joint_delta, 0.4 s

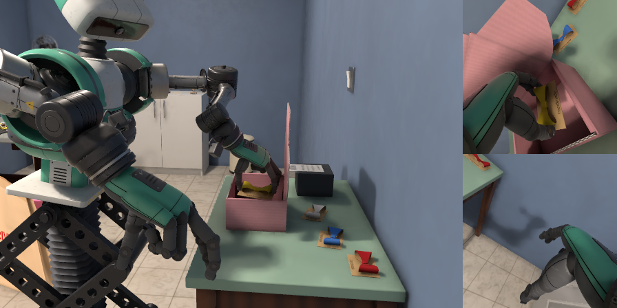R joints 54 130 -62 121 116 -33 -10, 350 -506 175, 0 0 -100, 100 0 0, 96, tips 15 -12 123, 24 105 124, 6 106 125, -10 40 66, -21 39 60. L joints 98 26 -101 118 47 -100 86, 446 53 97, 1 34 -94, -100 0 -1, 69, tips 15 -7 125, 24 -93 125, 6 -88 125, -10 -43 56, -22 -42 51. Torso joints 230. Base. Camera 479 -993 450, -9 96 -25, 100 10 1

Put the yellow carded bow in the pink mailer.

R501500500500501500499500t500500500i499500500m500500500r500499500l500500500 L447480438462429544537485t501489500i498510501m501500500r500500500l501501501
